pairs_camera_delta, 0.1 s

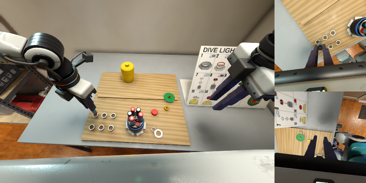R 256 34 340, 0 57 82, -7 82 -57, 25. L -197 63 442, 0 57 82, 90 36 -25, 17. Base. Head -2 55. Camera 1324, 0 -57 -82

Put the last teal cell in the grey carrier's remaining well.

R: position x=+0 y=+0 z=+0 | L: position x=+30 y=-12 z=-32 rotation rx=+0.0 ry=-3.7 rz=-5.3 grip=-6 | base forward=+0 left=+0 turn_left=+0.0 | head pan=+0.1 tilt=+0.0
